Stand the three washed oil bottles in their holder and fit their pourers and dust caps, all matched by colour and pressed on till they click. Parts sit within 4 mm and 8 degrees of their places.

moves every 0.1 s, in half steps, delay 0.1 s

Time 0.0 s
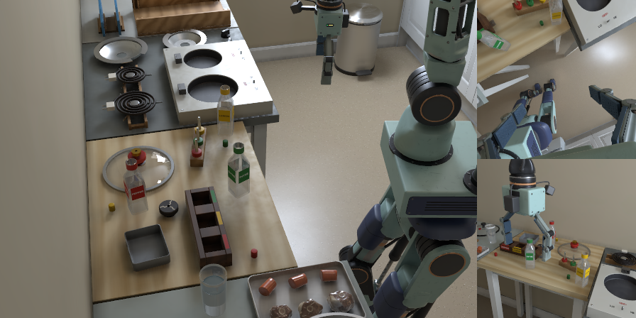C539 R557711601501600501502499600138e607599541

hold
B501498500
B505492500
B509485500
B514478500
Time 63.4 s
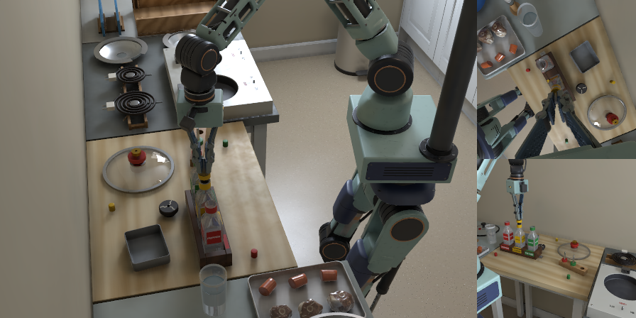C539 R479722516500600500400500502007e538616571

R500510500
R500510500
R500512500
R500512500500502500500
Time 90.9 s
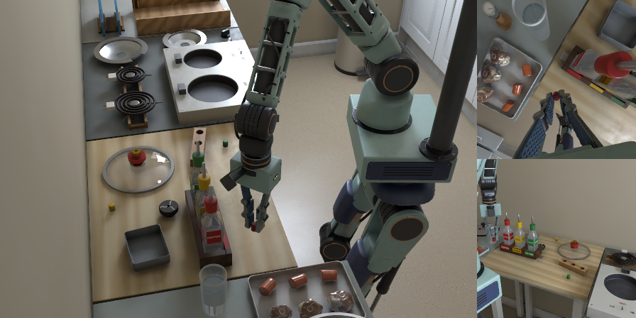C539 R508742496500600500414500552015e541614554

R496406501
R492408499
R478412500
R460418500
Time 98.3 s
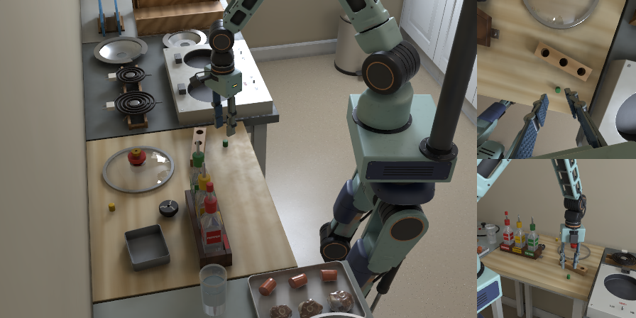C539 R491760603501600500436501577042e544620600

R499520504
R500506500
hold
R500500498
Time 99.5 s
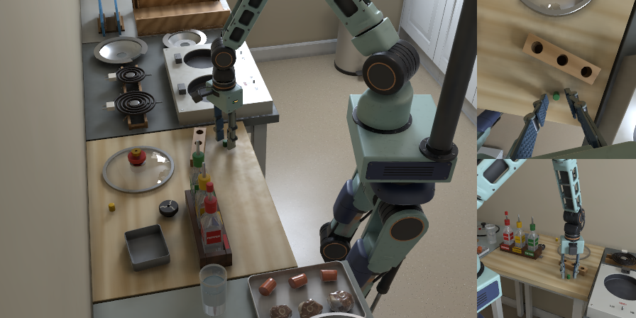C539 R491770603501600500437500578042e538625601

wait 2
R500500500500500500460
R500500500500500500460
R500500500500500500460
R500500500500500500465
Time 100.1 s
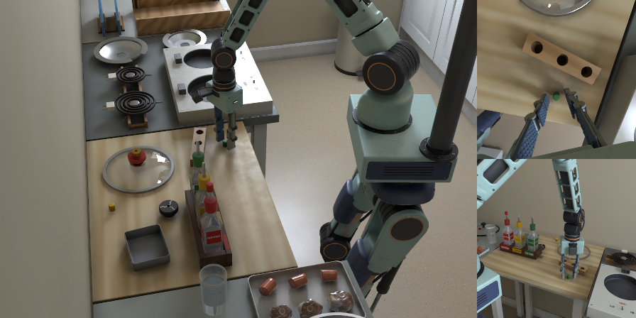C539 R491770603501600500437500578029e538625601

hold
hold
hold
R499482492
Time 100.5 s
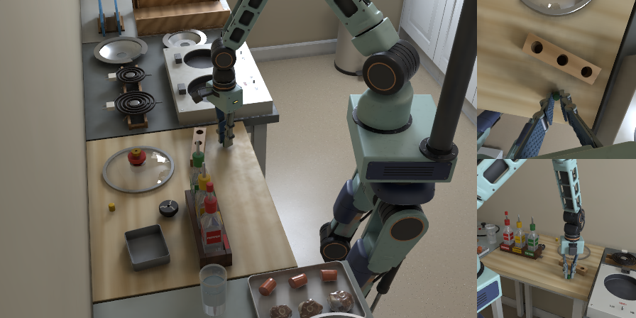C539 R491770603501600500437500578015e537625601

R495460481
R492440461
R488428441e534462470
R487424429e533464464
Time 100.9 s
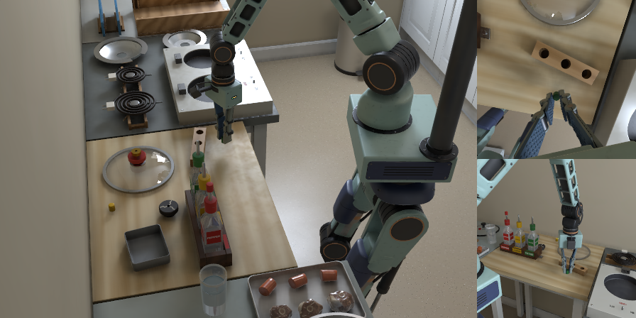C539 R490760597500600501438500578015e543618595

R486426427498498498500e528466459
R484428424e524470460
R484430424
R484432424
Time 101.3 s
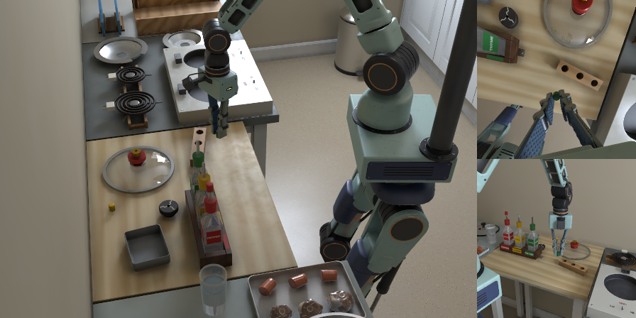C539 R486744580500600500437500578015e549611586

R484430424
R484430424
R484430426
R484430426
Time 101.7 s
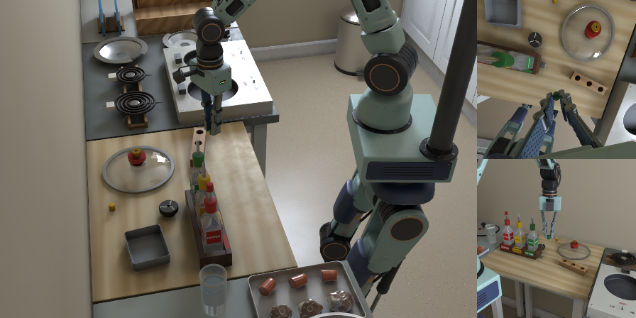C539 R482728564500600500437500578015e553607578

R484430426
R483430422
R483436422
R485460430
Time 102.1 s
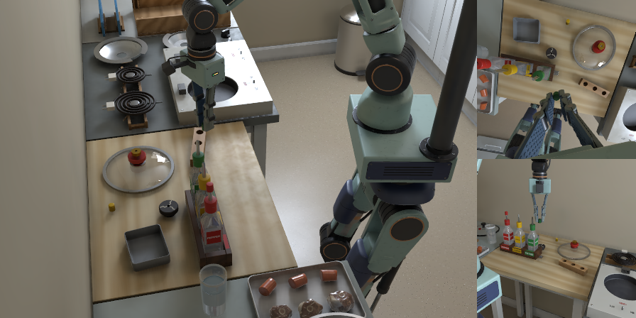C539 R479712547500600500437500578015e554606572

R489490445
R493506467
R496508488
R498506500
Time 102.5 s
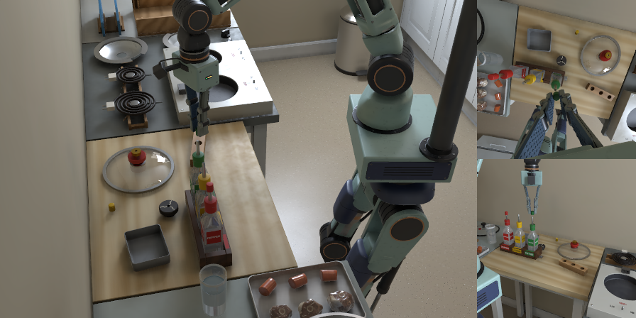C539 R476710536500600500437500578015e551608570

hold
R500502500
hold
hold
hold
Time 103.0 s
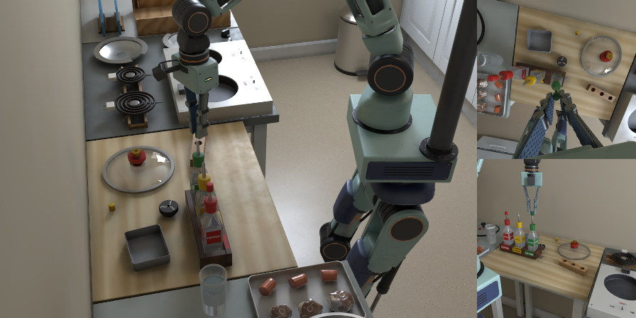C539 R476710537500600500437500578015e551608570

R500502500
R498504498
R497506496
R497508496
R496510499
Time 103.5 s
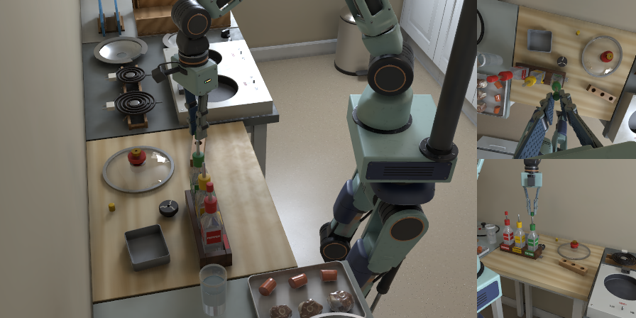C539 R476712536500600500437500578015e550608570

R496510499
R496508499
R500508500
R502510500
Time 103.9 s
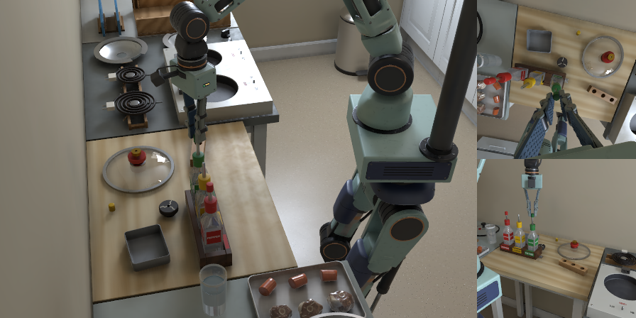C539 R475714536500600500437500578015e548609570

R502510500
R500510500
R500510500
R500510500
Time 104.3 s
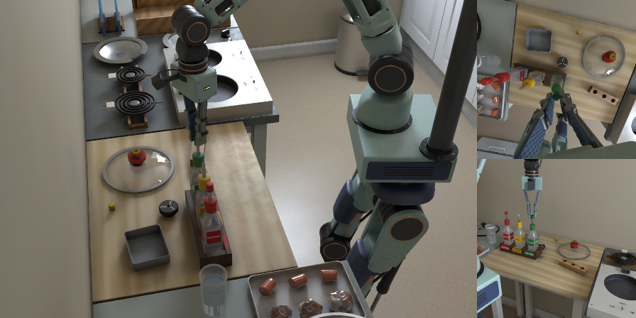C539 R475716536500600500437500578015e548609570

R500508500
R500512500
R500516500
R500520500
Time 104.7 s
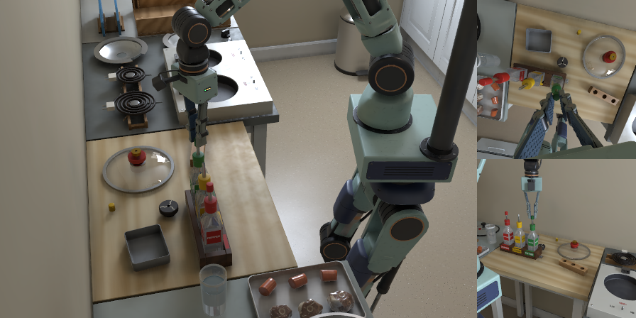C539 R475716536500600500437500578015e547609570

R500524500
R500528500
R500532500
R498500500
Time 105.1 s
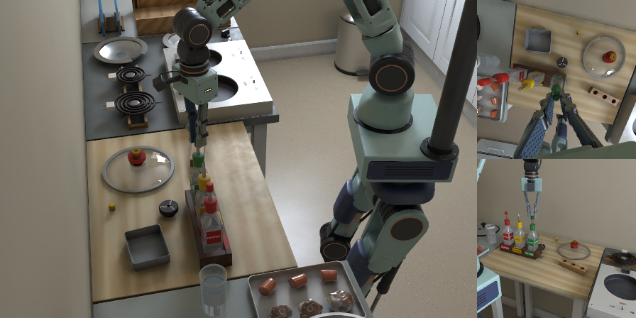C539 R475717536499600500437500578015e547610570

hold
hold
hold
hold
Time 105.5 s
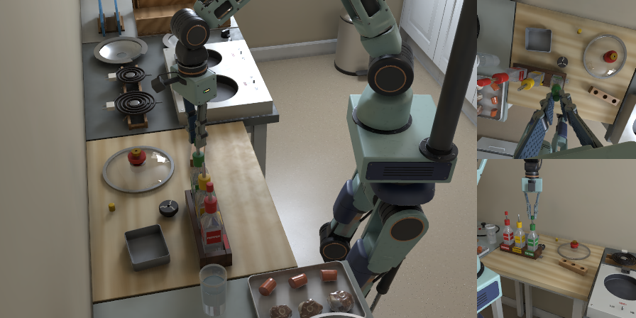C539 R475717536500600500437500578015e547610570

hold
R502498500500500500527
hold
hold
hold
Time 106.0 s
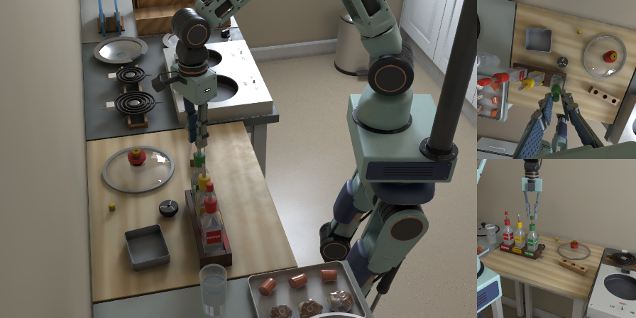C539 R475717536500600500437500578032e547609570

hold
hold
R500494500
R500482500
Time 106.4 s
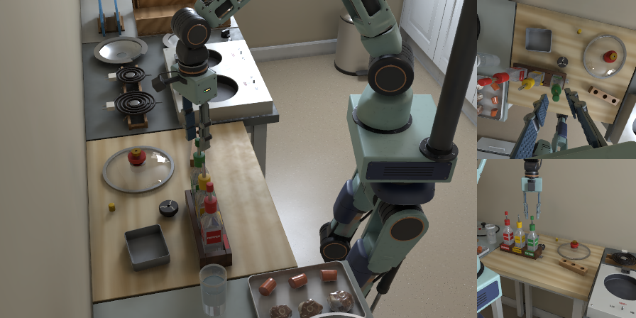C539 R475716536500600500437500578042e548609570

R492458501498500502500
R478428502497500505500
R458444501495500505500
R431504501495500505500
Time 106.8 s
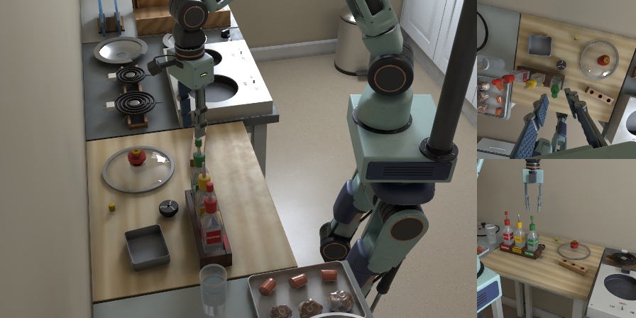C539 R471705536497600498437500578042e550608570

R417558503495500507500
R419578501493500507500
R427582502493500507500
R425586502493500509500
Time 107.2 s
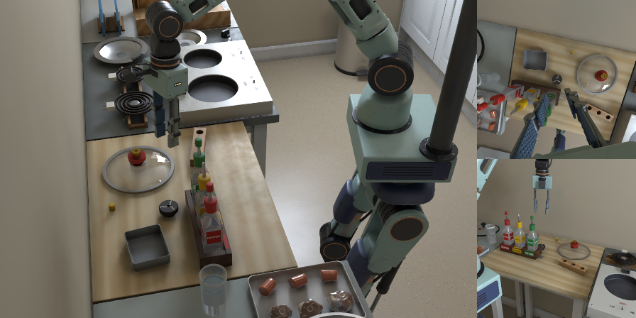C539 R453719537493600493437501578042e534619572

R425586500495500509500
R425586502495500509500
R425586502493502509500
R427584502493502509500
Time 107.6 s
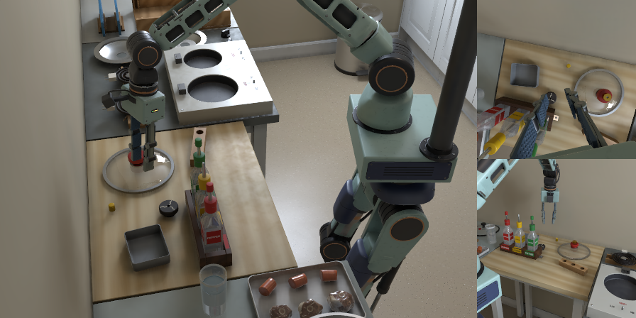C539 R437738537488599489437501578042e521633573

R429584501493500509500
R427586502495500509500
R436580502495500509500
R451568500493500509500
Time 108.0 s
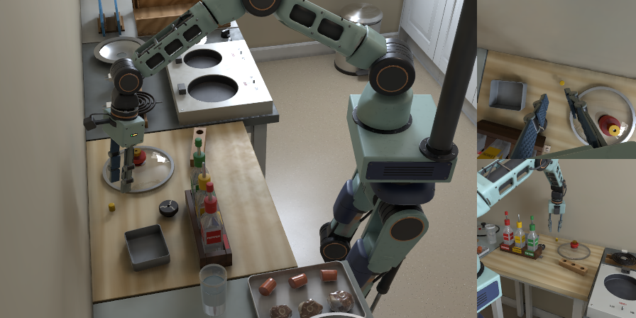C539 R422756537484598485437501578042e510650572

R472546501495500509500
R486526500
R496512499
hold
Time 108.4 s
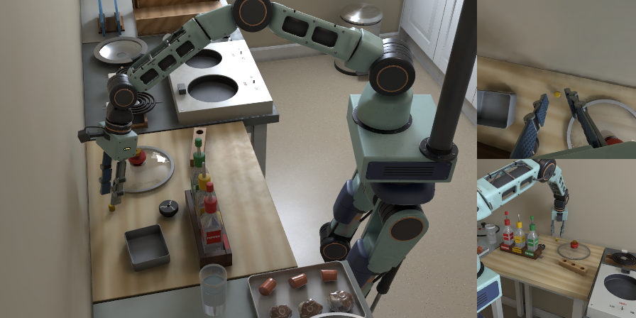C539 R418763537480597483437500577042e507656573

hold
hold
R502522500
R502540500500502500500e491524506
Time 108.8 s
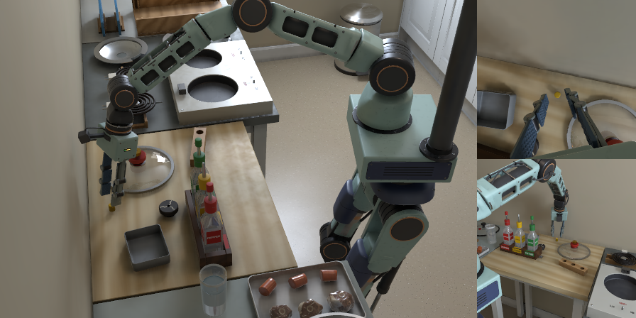C539 R419764537480597484437500577042e507657573

R500534500
R498516500
R500506500
hold
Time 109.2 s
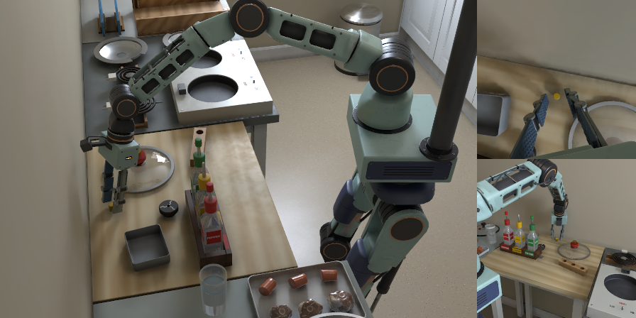C539 R418769537480597484437500578042e506660573

hold
hold
R500500500500500500460
R500500500500500500460
R500500500500500500460
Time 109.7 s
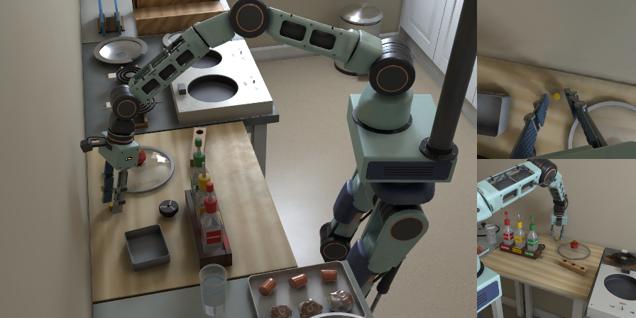C539 R418769537480597484437500578034e506660573

R500500500500500500466
hold
hold
hold
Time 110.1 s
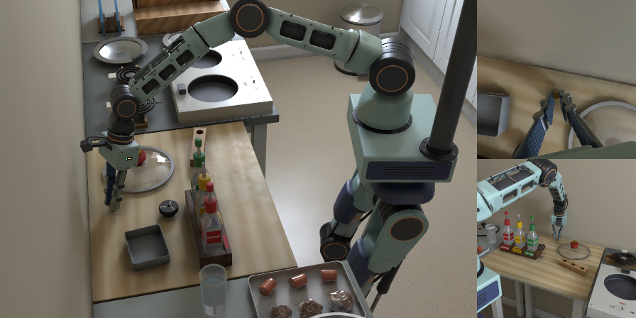C539 R419769537480597484437500578015e506660573

hold
R504488499
R508466499
R521440493
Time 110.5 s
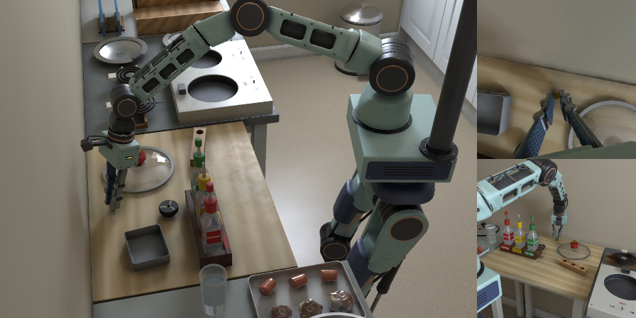C539 R419766537479596484437500578015e507657574

R541422487
R556416481
R566420479500498498500
R571428476
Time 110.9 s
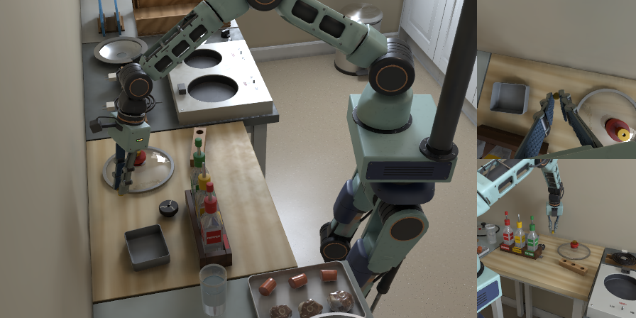C539 R430749533479596484437500578015e516639574

R577430475
R577432475
R575432476
R575432474
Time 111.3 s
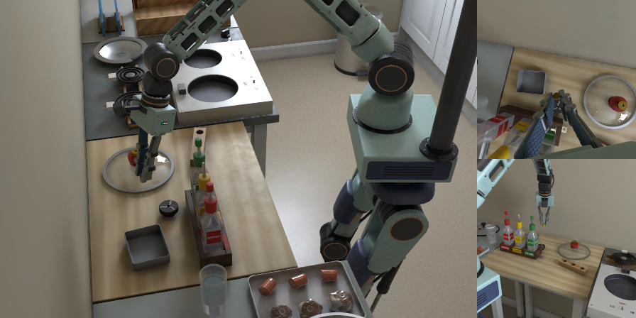C539 R447734528479596483437500578015e530622573

R577432473
R577432473
R577432475502500498500
R577432475
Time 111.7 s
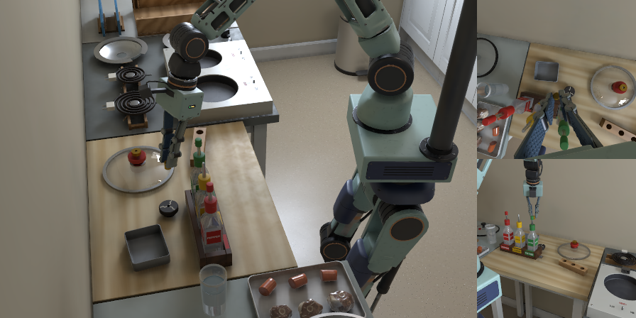C539 R463718523479596484437500578015e547610570

R579434473
R573454476
R562482480
R540502485
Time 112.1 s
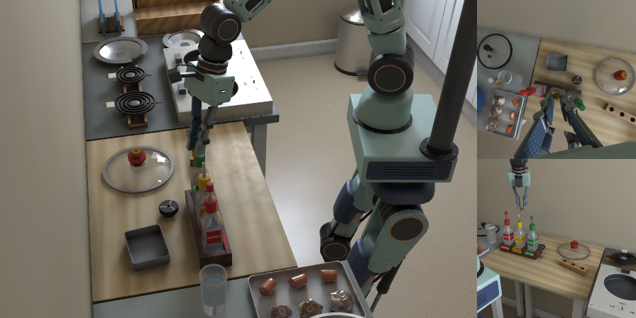C539 R479709518479596484438499578015e563602567

R517508493
R504508497
hold
R498502500
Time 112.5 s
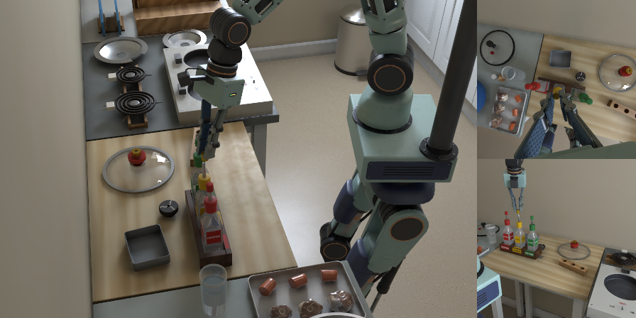C539 R481710517480597484437500578015e564602566

hold
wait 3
R500502500
R498504498
R495506497
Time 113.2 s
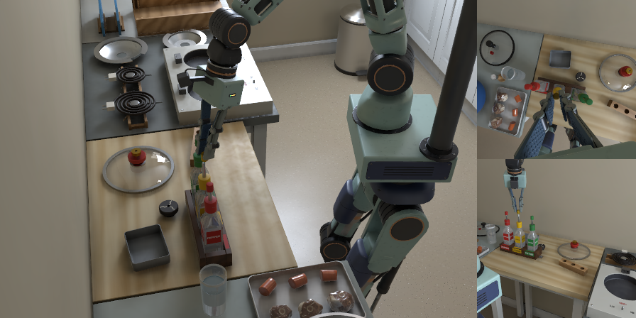C539 R481710517480597484437500578015e563602567

R493508497
R493510497
R495510497
R498510498
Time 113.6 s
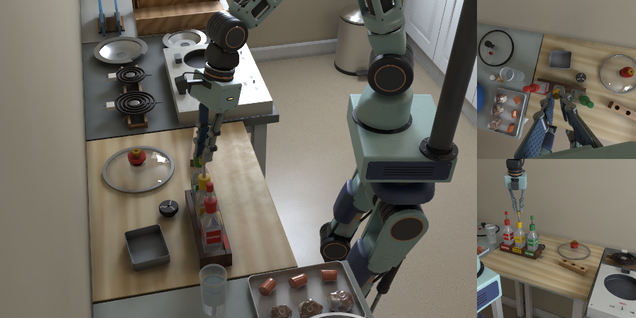C539 R480712516480597484437500578015e561603567

R502510500
R504510501
R502510502
R500510500
